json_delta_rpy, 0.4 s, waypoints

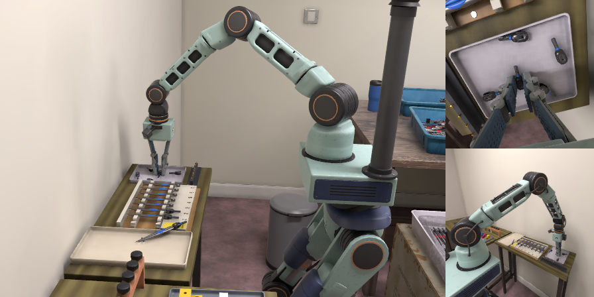R 551 -250 826, 0 -10 -100, 100 -5 0, 13. Base. Camera 300 1355 1471, 2 -94 -33, -100 -3 4

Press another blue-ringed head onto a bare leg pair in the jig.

{"arm": {"position": {"x": 0.0, "y": 0.0, "z": 4.0}, "grip": 0.00}, "base": {"forward": -0.1, "left": 0.0, "turn_left": 0.0}}
